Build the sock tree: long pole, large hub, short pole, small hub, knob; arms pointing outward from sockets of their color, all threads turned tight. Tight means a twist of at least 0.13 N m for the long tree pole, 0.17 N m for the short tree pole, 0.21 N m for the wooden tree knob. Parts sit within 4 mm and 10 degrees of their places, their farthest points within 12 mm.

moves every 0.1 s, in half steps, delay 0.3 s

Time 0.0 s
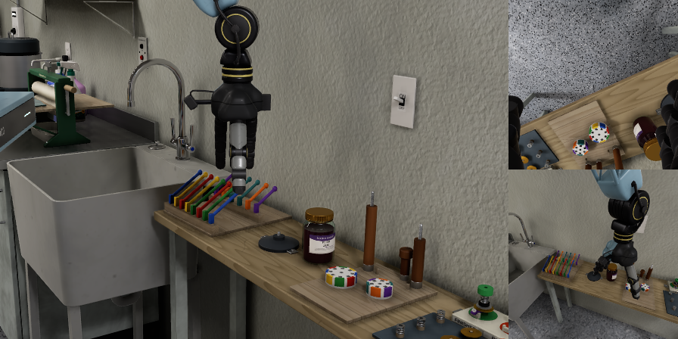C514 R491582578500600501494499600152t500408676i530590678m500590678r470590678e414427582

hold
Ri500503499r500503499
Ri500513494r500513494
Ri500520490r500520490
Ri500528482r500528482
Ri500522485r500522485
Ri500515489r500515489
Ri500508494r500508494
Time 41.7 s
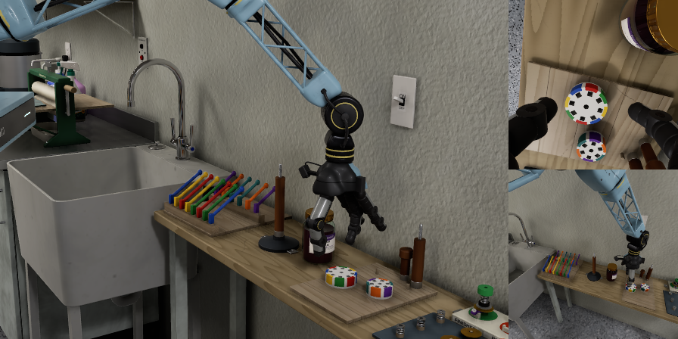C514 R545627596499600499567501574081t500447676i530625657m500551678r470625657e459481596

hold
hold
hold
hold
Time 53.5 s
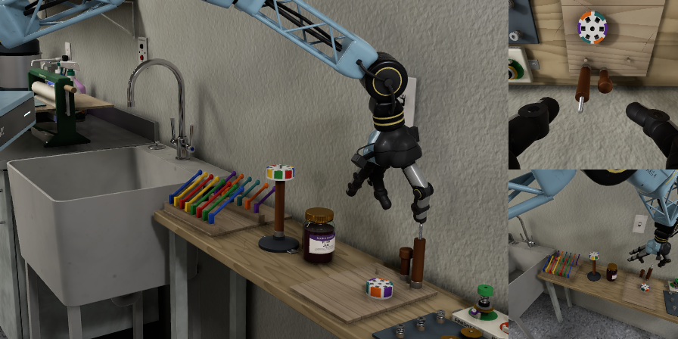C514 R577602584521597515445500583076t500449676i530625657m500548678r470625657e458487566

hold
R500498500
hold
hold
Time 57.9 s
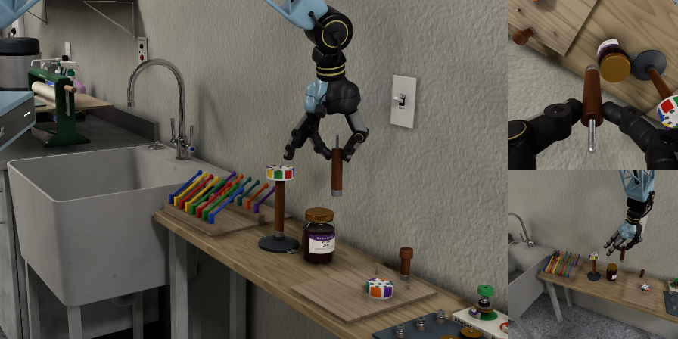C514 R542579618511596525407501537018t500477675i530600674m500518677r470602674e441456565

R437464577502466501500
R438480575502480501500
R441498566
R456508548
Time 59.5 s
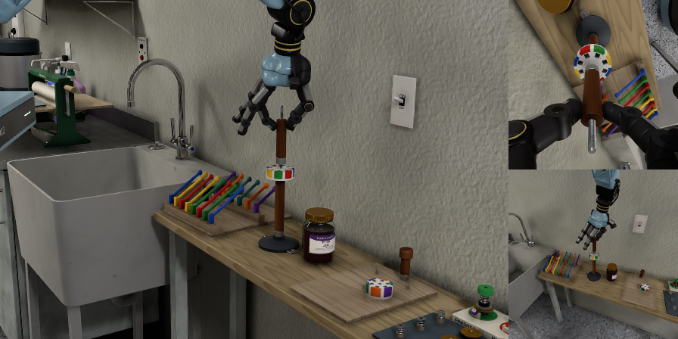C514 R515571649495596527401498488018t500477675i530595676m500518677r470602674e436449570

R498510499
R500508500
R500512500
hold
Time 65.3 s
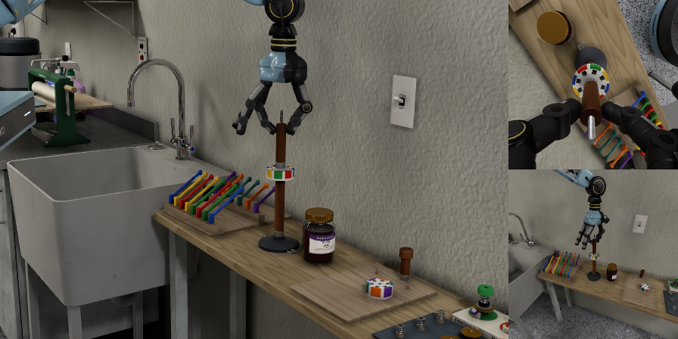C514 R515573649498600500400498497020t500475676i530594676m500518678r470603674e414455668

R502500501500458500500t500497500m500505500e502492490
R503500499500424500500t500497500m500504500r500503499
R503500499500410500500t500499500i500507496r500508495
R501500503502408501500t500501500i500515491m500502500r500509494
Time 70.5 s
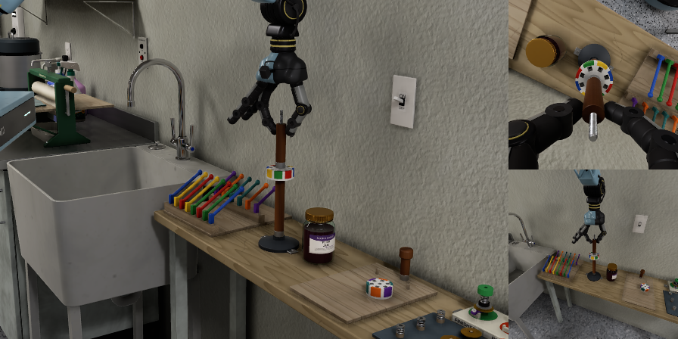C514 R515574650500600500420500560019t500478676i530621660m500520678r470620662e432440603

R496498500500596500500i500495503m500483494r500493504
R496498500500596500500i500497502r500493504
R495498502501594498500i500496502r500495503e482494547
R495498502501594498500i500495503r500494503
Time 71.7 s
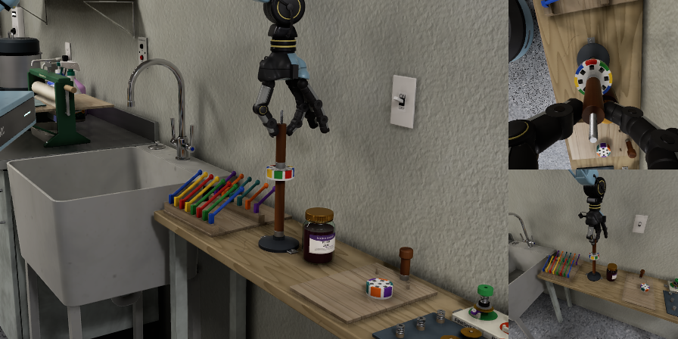C514 R515574649500600500595500532018t500478676i530602674m500519678r470598675e423439628

R502498507500594500500
R502498507501594498500
R502498507501596498500
R504498506501596498500e488516549
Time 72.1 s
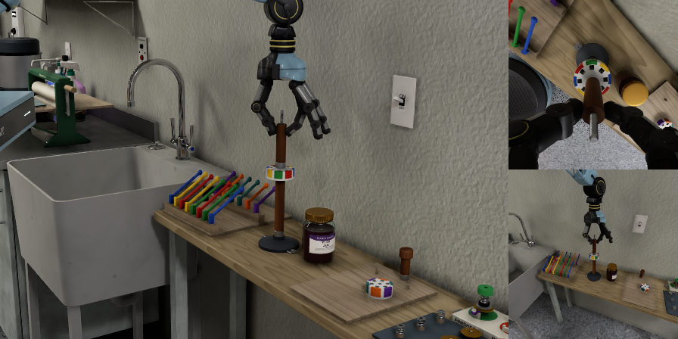C514 R515574649500600499593500462018t500478676i530601674m500519678r470595676e421440637

R504498506501596498500
R504498506499596497500
R506498502499596497500
R506498502501596498500
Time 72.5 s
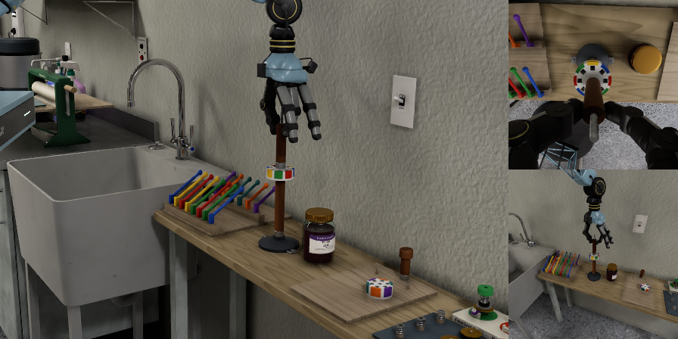C514 R515574650499600500545500411018t500479676i530601674m500519678r470595676e419442646

R504498501501596498500
R504498500501594498500
R503498499501594498500
R503498497501594498500
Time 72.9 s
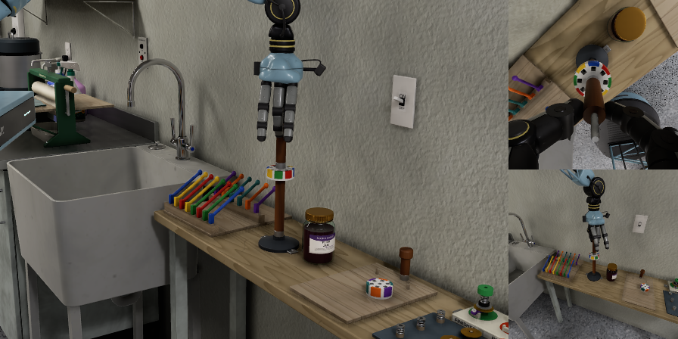C514 R515574650499600500474500403018t500479676i530601674m500520678r470595676e416446655

R503498497498588499500
R501498496498558499500
hold
hold
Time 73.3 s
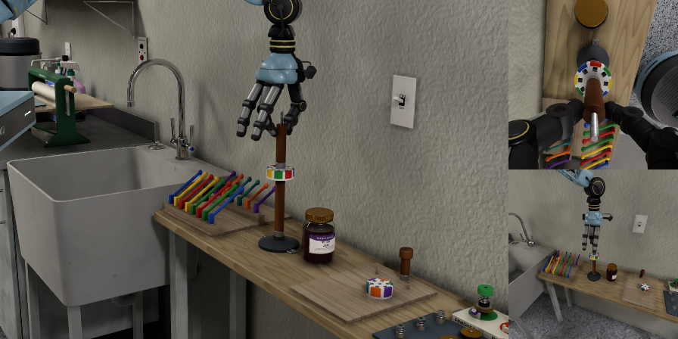C514 R515574651500600501418500443018t500479676i530601674m500520678r470595676e414451663

hold
R500500500500500500500
hold
hold
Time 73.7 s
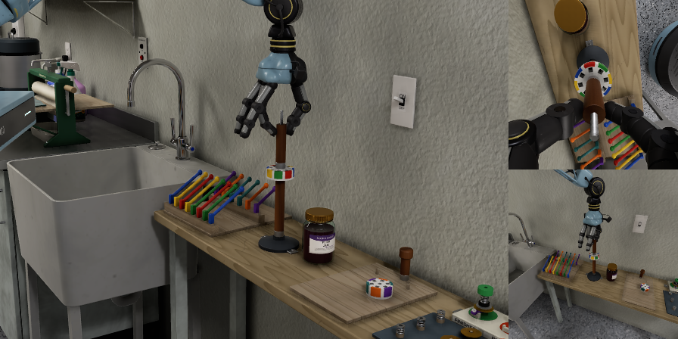C514 R515574651500600500406500466018t500479676i530601674m500520678r470595676e414453666

hold
R500498496500502500500t500508497m500488495
R500498494500506500500t500502499m500497499
R500498496500506500500t500499500m500501500
R500498496501504498500
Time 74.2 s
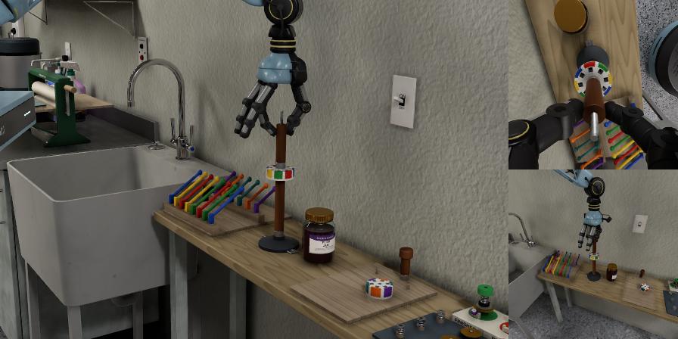C514 R515574651499600500406500467018t500479676i530601674m500520678r470595676e414453666

R500498496500500500500t500499500m500501500
R499498497500490500500m500501500
R501500498500458500500t500497500m500504500
R501500498500426500500t500496500m500504500
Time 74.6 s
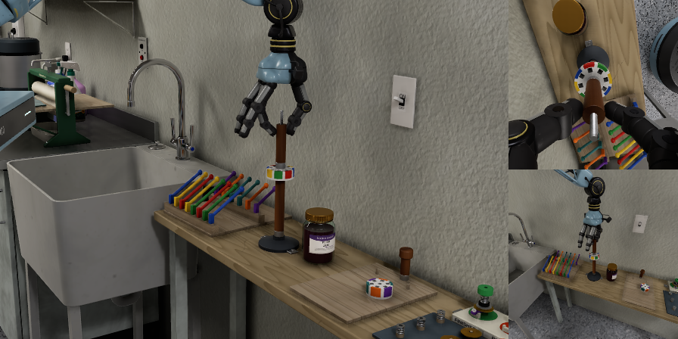C514 R515574650500600501405500470021t500477676i530601674m500522678r470595676e414453666

R501500498499408502500t500496499
R500500500499404502500i500507496m500501500r500508496
R499498502499404502500t500499500i500513491r500517491
R498498499499406502500i500513491r500517491
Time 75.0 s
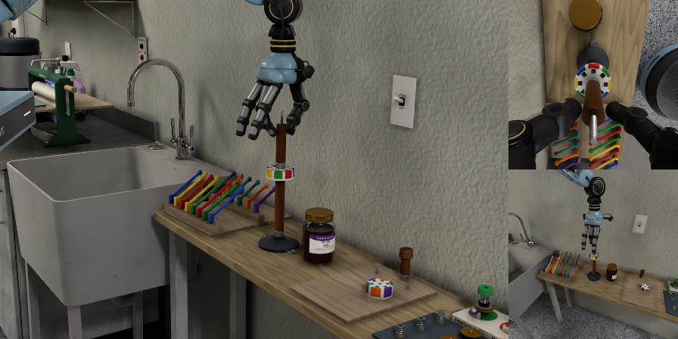C514 R515574650500600500423500437028t500474676i530601674m500525678r470595676e415450662

R500500500502406501500i500512491r500516490e509482465
R500500500502404501500i500512491r500514489
R500500500499404502500i500510492r500511491
R500498500499404502500r500508493
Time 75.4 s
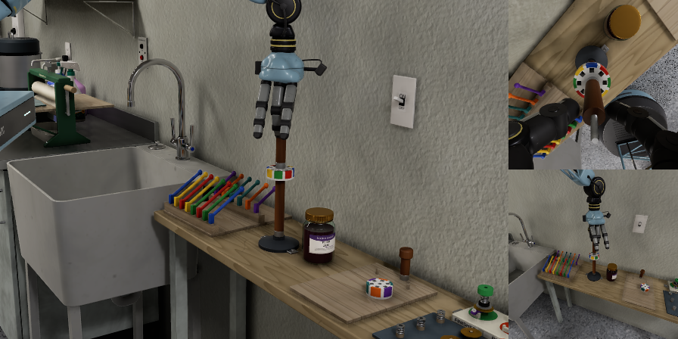C514 R515574650499600499484499401030t500472676i530613666m500526678r470611668e417446654

R500500500499404502500
R500500500502406501500i500503497
R500500500502406501500r500501499
R501500498499404502500
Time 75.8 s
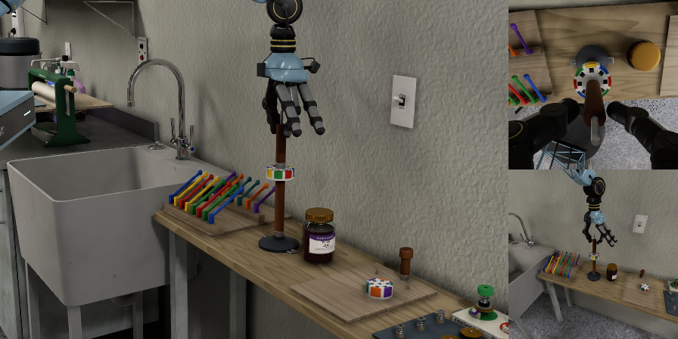C514 R515574650500600499553499415030t500472676i530622660m500526678r470623658e419442646

R500500500499404502500
R500498500499406502500
R498498499502406501500i500504496
R500500500502404501500e509496465
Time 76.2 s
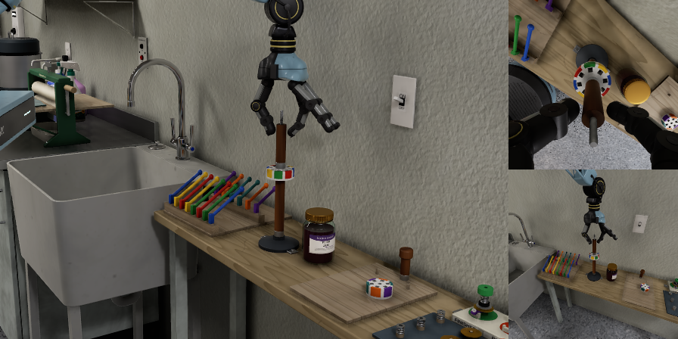C514 R515574650500600499596500471030t500472676i530622660m500526678r470624657e421440637

R501502498499404502500
R500500500499406502500i500505496
R500498500500406500500
R501500498500406500500i500503497
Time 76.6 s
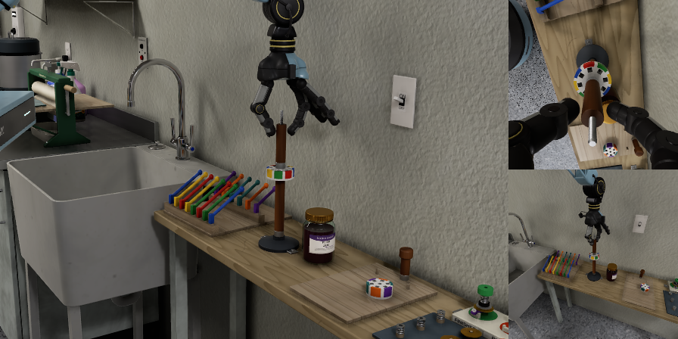C514 R515574650500600500591500542030t500472676i530622660m500526678r470624657e423438628

R500500500499404502500
R500500500499404502500
R501500498500406500500
R500500500502406501500
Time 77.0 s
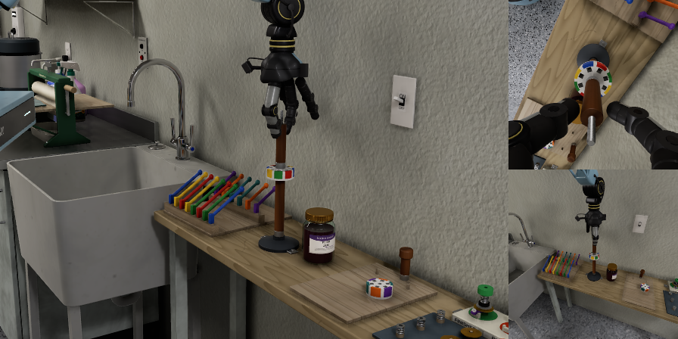C514 R515574650501600500541500591030t500472676i530625656m500526678r470624657e426438620

R500500500499404502500
R500500500499404502500
R500500500500406500500
R500500500500406500500
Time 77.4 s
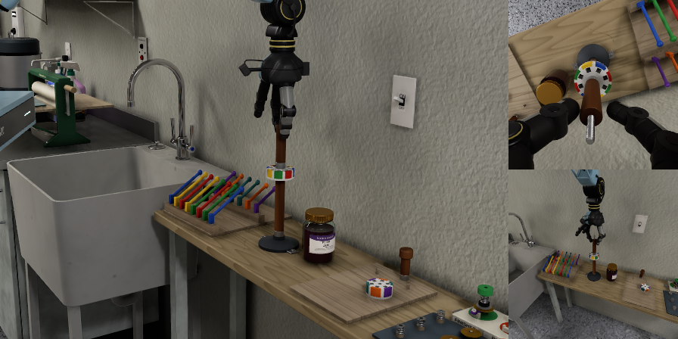C514 R515574650501600500471500596030t500472676i530625656m500526678r470624657e429439611

R500500500500406500500
R500500500499404502500e515512465
R501500498499404502500
R502500501500406500500
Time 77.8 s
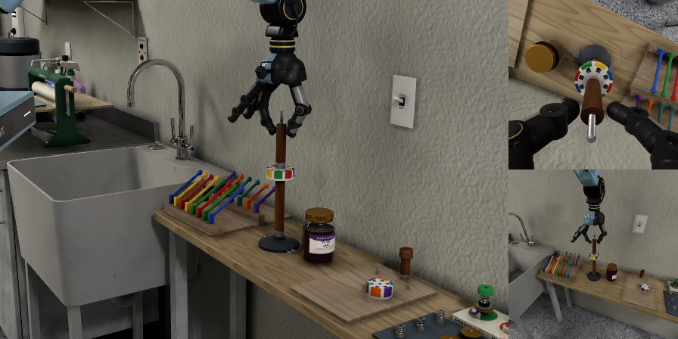C514 R515574650500600500415500553030t500472676i530625656m500526678r470624657e432441603

R500500500500424500500
R498500499500460500500
hold
hold
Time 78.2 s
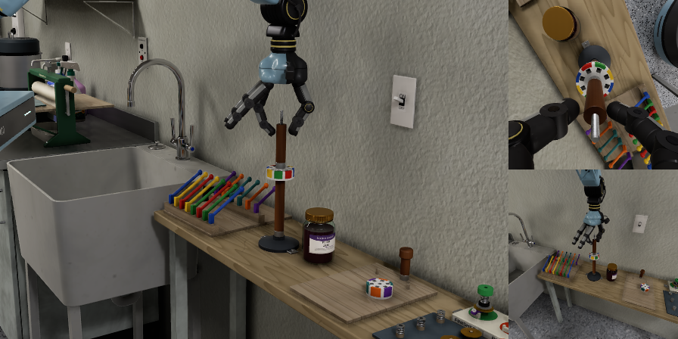C514 R515574650500600500401500485030t500472676i530625656m500526678r470624657e435443595

hold
R502500501502504501500t500503500m500496500
R502500501500508500500t500505500m500494500
R501500498500510500500t500505500
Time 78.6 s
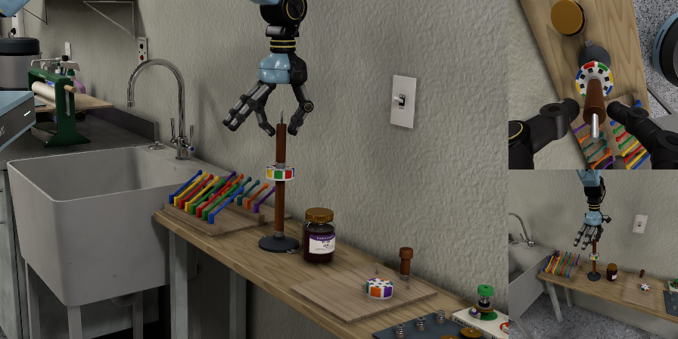C514 R515574650500600500403500475030t500472676i530625656m500526678r470624657e436444592

R500500500500516500500t500505500m500499500
R500500500500546500500t500505500m500500499
R500500500500576500500t500505500
R500500500500592500500t500501499i500499501m500495498
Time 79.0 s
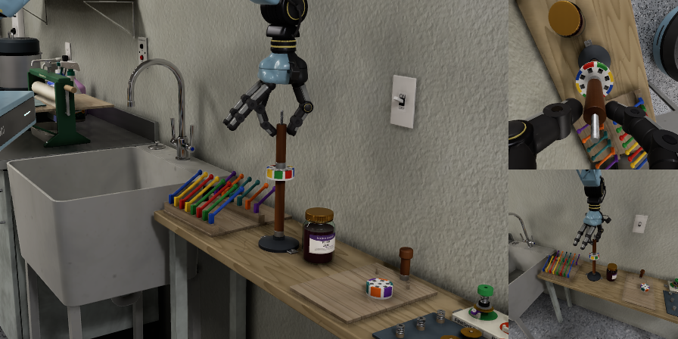C514 R515574650500600500402500481023t500476676i530625656m500522679r470624657e436444593

R498500499500596500500t500505498i500496504m500487496r500497503
R498500499500596500500t500510496i500493506m500481494r500494505
R498500499501596498500t500513495i500493506m500481493r500493506
R498500499501594498500i500492506r500492506
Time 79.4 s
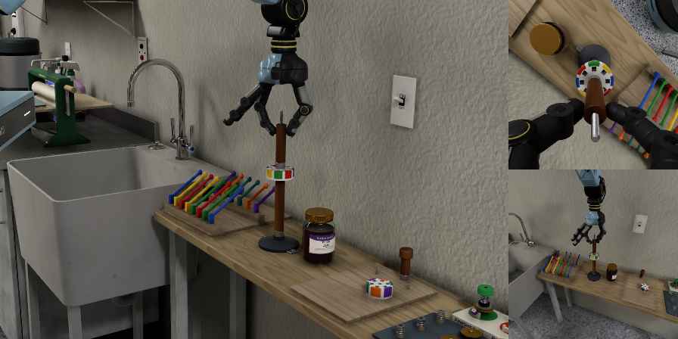C514 R516574650500600500407500537021t500479676i530625657m500522678r470624657e434442598

R498498499500594500500i500492506r500492506
R498498499500594500500i500492506r500492506
R497498501500596500500i500492505r500492505e485494546
R497498501500596500500i500492505r500492505
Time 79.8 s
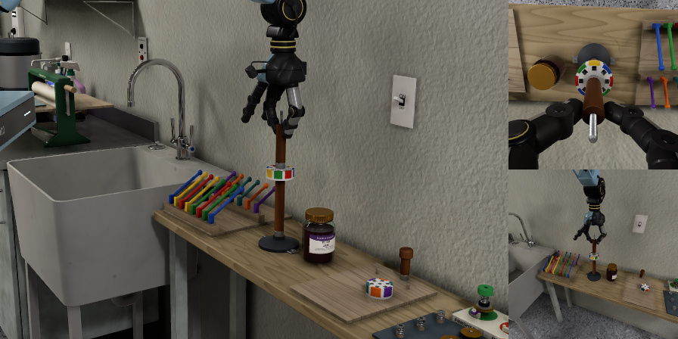C514 R516574650501600501454500589018t500479676i530616664m500520677r470617663e430440607

R497500503500594500500i500492505r500492505
R497498503501594498500i500492505m500483494r500492505
R497498503501594498500i500493504r500492505
R498498506500594500500r500492504
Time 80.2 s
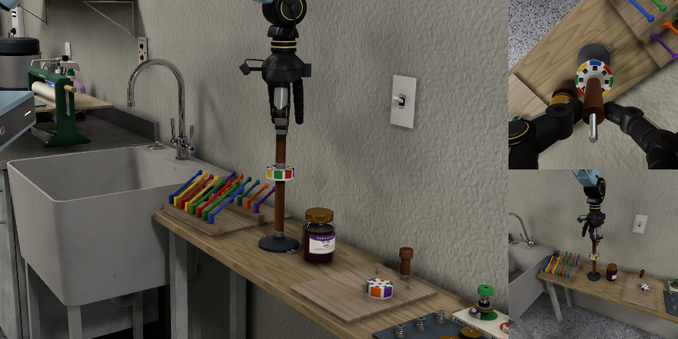C514 R516574649500600500524500597018t500479676i530607670m500520677r470607670e428439616

R498498506500596500500
R498500506501596498500i500498501
R498498506501594498500i500498501r500497501
R500498506500592500500
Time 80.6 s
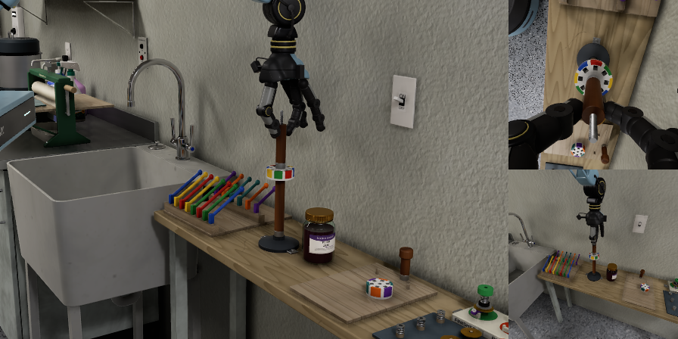C514 R516574649500600500582500557018t500478676i530600675m500519678r470598675e425438624

R502500507500580500500
R502498507501568498500
R502498507501564498500
R502500507501564498500e491508535
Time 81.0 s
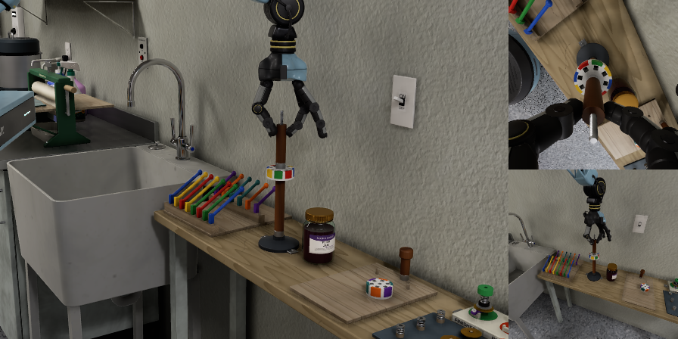C514 R515574649500600499600500491018t500478676i530598675m500519678r470594676e423439632

R504498508501564498500
R504498506500562500500
R504500506500562500500
R504498506501564498500
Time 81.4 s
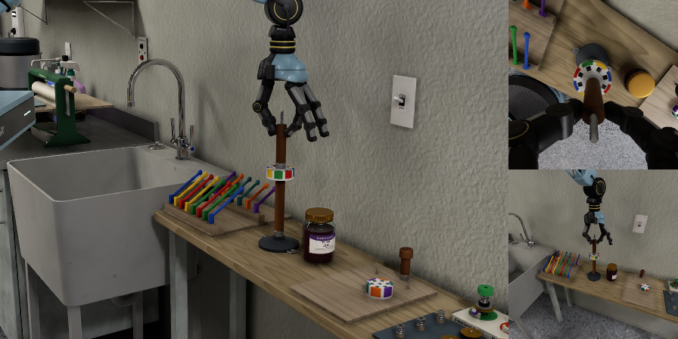C514 R515574649500600500584500445018t500478676i530598675m500520678r470594676e421440638

R504498506501564498500
R505500504501562498500
R505498504499562497500
R506498502499564497500
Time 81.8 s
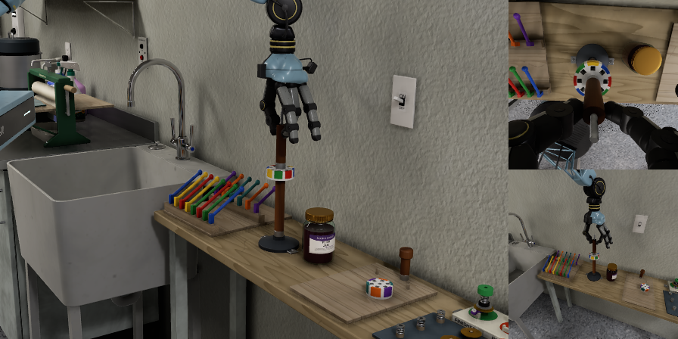C514 R515574650499600500549500413018t500479676i530598675m500520678r470594676e419442644

R506500502500564500500
R506498500501564498500
R504500500501564498500
R502500501501560498500
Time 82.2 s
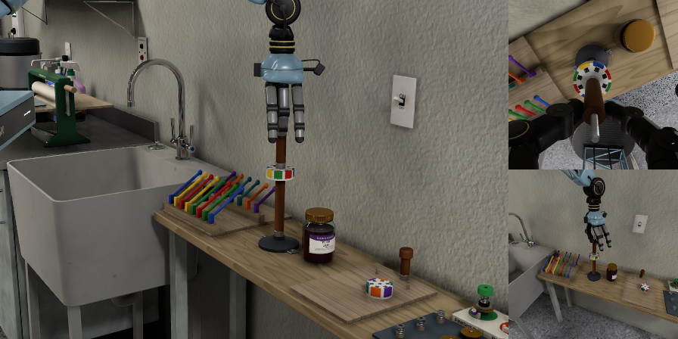C514 R515574650500600500503500400018t500479676i530598675m500520678r470594676e418444650

R500500500500486500500
hold
Ri500499500m500481492
hold
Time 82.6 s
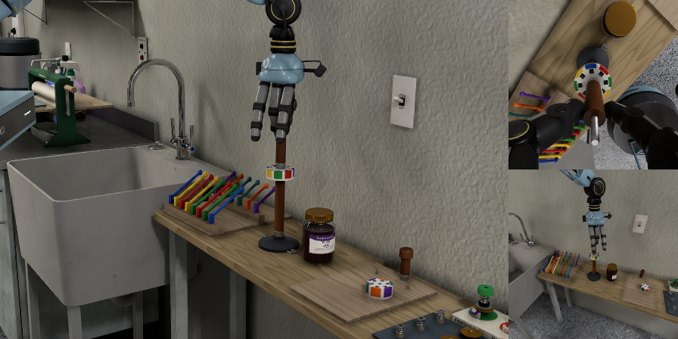C514 R515575650500600500464500407018t500479675i530598675m500521678r470594676e417446655

R498500499
R498500499500504500500t500515494i500499500m500476490r500501499
R498500499500520500500t500521491m500468484r500502499
R498500499500530500500m500466484r500501500
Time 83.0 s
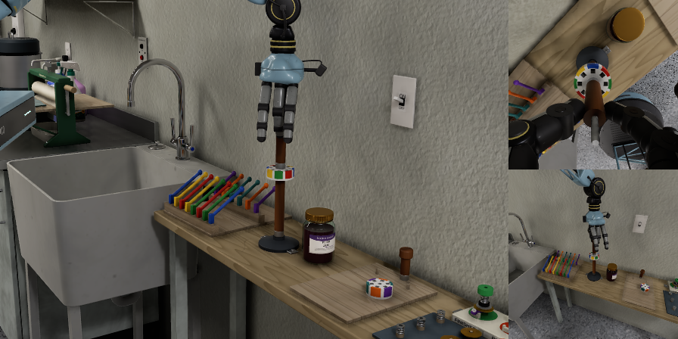C514 R515574650500600500480500402018t500479675i530597676m500521678r470594676e417445653

R498500499500522500500t500522490i500499500m500466483
hold
hold
R498498499500510500500
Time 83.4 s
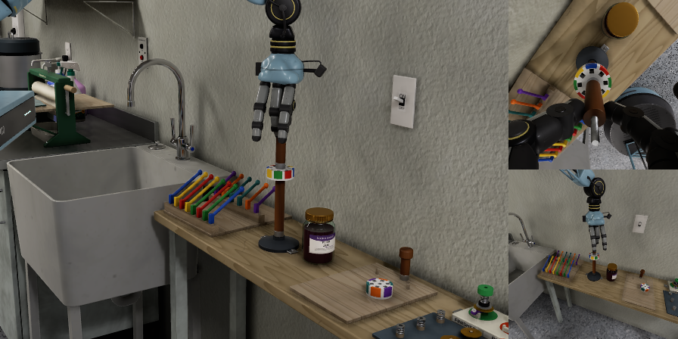C514 R515575650500600500466500406017t500480675i530595676m500520678r470596676e417446654

R498498499500518500500
R498498499500514500500
hold
hold
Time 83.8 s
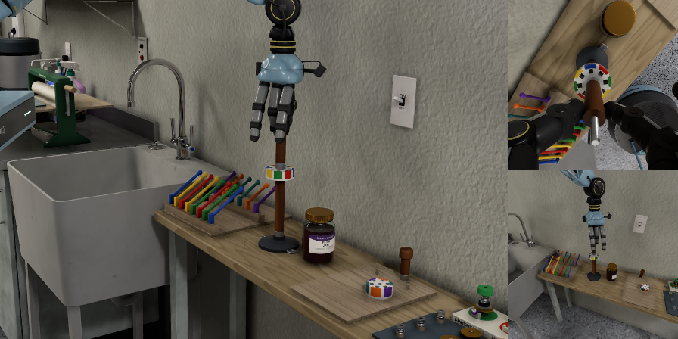C514 R515575650500600500460500408017t500480675i530595676m500520678r470595676e416446655

R498498499500500500500t500516494m500474489
R498496499t500506498m500491497
R498496499500500500500t500499500m500500501
Rm500501500
hold
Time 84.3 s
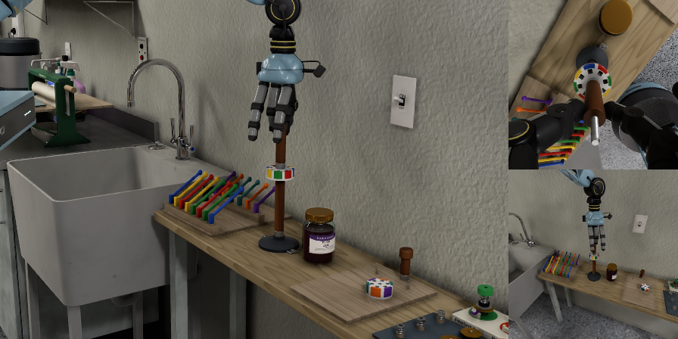C514 R515575650500600500458500409017t500480675i530595676m500520678r470595676e416447656

R500494500t500500499m500501499
R500482500t500498499i500502499m500502499r500502499
R500468500t500493499i500511495m500506499r500511494
R501452498t500493500i500516491r500518490
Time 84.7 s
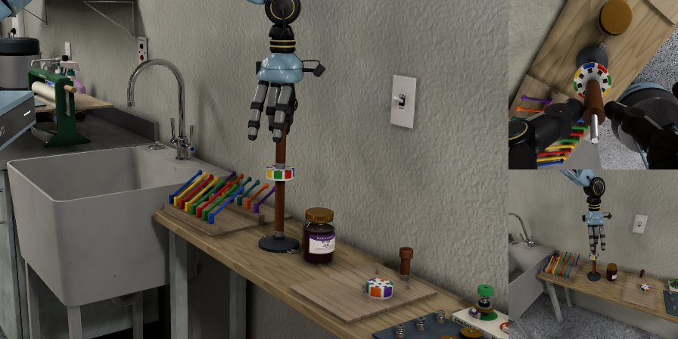C514 R515574650500600500458500409022t500477676i530595676m500522679r470595676e416447656

R501444498i500521488m500504500r500520488
R500444500t500498501i500519487r500518488
R497454501i500514490m500500501r500512490
R500472500i500508494r500508493
